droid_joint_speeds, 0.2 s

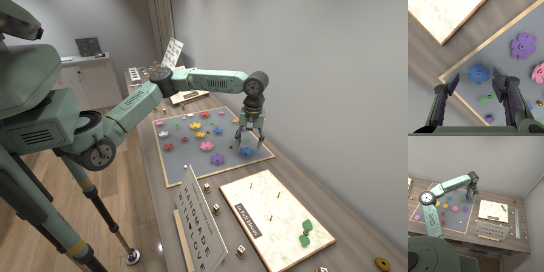R joints -37 108 87 87 73 94 79, 773 -80 936, 1 0 -100, -76 65 -1, 69. Torso joints 617. Base. Camera 397 -567 1406, 29 76 -58, 92 -38 -4

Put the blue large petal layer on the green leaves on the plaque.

[-0.10, -0.08, 0.05, 0.03, 0.04, -0.05, 0.04, 0.42, 0.000, 0.000, 0.000, 0.00]
